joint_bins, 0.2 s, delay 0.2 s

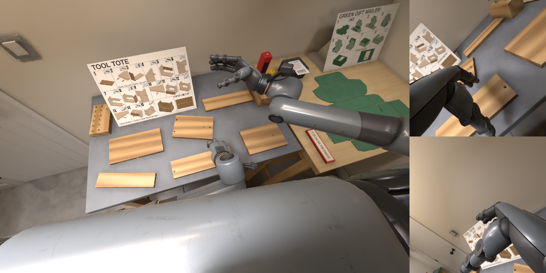R joints 12 80 -41 128 51 17 101, 508 -113 362, -1 100 0, 100 1 0, 96, tips 17 -11 123, 28 100 125, 6 105 125, -18 105 121. L joints 9 6 -77 99 -28 -91 78, 335 -107 60, 0 6 -100, -100 -1 0, 96, tips 17 10 123, 29 -102 125, 6 -104 125, -18 -104 121. Torso joints 844. Base. Head -9 62. Camera 114 -9 699, 46 -7 -89, -16 -99 0

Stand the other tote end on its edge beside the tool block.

129 128 127 127 128 129 129 255 128 128 128 128 128 128 128 128 128 128 128 128 128 128 128 127 128 128 128 255 128 128 128 128 128 128 128 128 128 128 128 128 128 128 128 114 128 128
